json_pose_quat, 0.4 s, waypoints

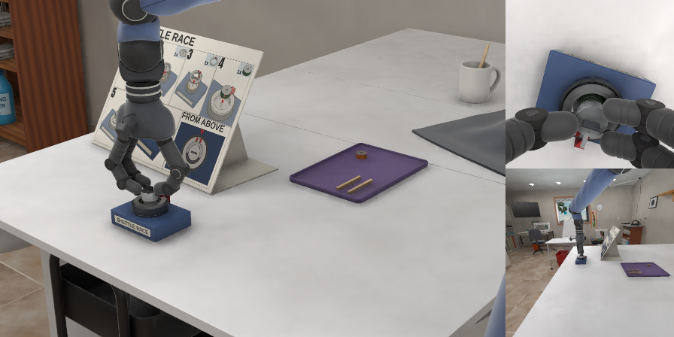R 965 -214 69, 0 0 -100, 98 22 0, 18, tips 0 -21 158, 15 19 160, -15 20 160. Base. Camera -76 735 685, 60 -71 -38, -77 -64 -1
{"arm": {"position": [0.965, -0.214, 0.069], "rotation": [0.001, -0.624, -0.781, 0.002], "gripper": 0.018, "thumb": [0.000, -0.021, 0.158], "index": [0.015, 0.019, 0.160], "middle": [-0.015, 0.020, 0.160]}, "base": [0.000, 0.000, 0.000]}

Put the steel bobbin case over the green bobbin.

{"arm": {"position": [0.965, -0.214, 0.059], "rotation": [0.001, -0.624, -0.781, 0.001], "gripper": 0.004, "thumb": [0.000, -0.016, 0.156], "index": [0.015, 0.016, 0.158], "middle": [-0.015, 0.017, 0.158]}}
